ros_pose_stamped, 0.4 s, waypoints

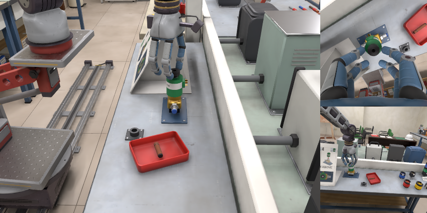R 788 -322 128, 1 0 -100, -32 -95 0, 37, tips 19 -27 147, 18 26 147, -18 20 145, -18 -20 145. Base. Camera 866 -1019 463, -12 83 -54, 99 13 -2
pose: {position: {x: 0.7882, y: -0.3223, z: 0.1284}, orientation: {x: 0.986, y: -0.164, z: 0.004, w: 0.001}}
gripper: {position: 0.0372}
thumb: {thumb_x: 0.0189, thumb_y: -0.0270, thumb_z: 0.1469}
index: {index_x: 0.0184, index_y: 0.0262, index_z: 0.1470}
middle: {middle_x: -0.0184, middle_y: 0.0201, middle_z: 0.1451}
ring: {ring_x: -0.0184, ring_y: -0.0196, ring_z: 0.1453}
base: {forward: 0.0000, left: 0.0000, turn_left: 0.000}

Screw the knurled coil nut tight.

pose: {position: {x: 0.7907, y: -0.3383, z: 0.1276}, orientation: {x: 0.957, y: 0.290, z: 0.002, w: 0.005}}
gripper: {position: 0.0344}
thumb: {thumb_x: 0.0180, thumb_y: -0.0251, thumb_z: 0.1469}
index: {index_x: 0.0184, index_y: 0.0252, index_z: 0.1470}
middle: {middle_x: -0.0184, middle_y: 0.0249, middle_z: 0.1460}
ring: {ring_x: -0.0184, ring_y: -0.0244, ring_z: 0.1462}
